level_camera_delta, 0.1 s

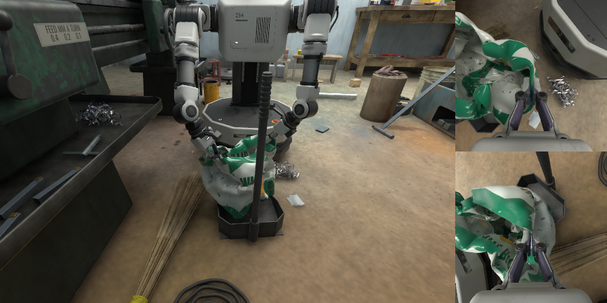R -26 453 680, 50 86 -3, -60 33 -73, 1. L 174 443 839, -47 79 41, 64 -2 77, 2. Camera 733, 0 52 86, 100 0 0

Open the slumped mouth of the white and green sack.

R500500500500500500499 L501500500499501502498
